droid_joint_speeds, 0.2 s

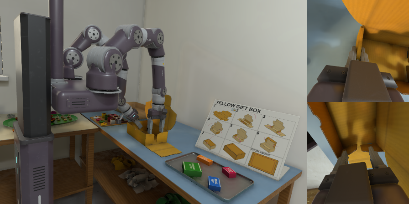R joints -15 48 23 95 1 13 -69, 426 -88 78, 0 1 -100, 99 -12 0, 65. L joints -12 37 69 76 3 -43 3, 463 115 40, 65 -9 -76, -11 -99 3, 15. Torso joints 769. Base. Camera -280 -881 435, 64 75 -18, 77 -63 9

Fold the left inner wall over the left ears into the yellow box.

[0.00, 0.02, -0.01, -0.02, 0.00, 0.02, 0.01, 0.30, 0.01, 0.30, -0.03, -0.24, -0.02, -0.03, 0.02, 0.86, 0.000, 0.000, 0.000, 0.00]
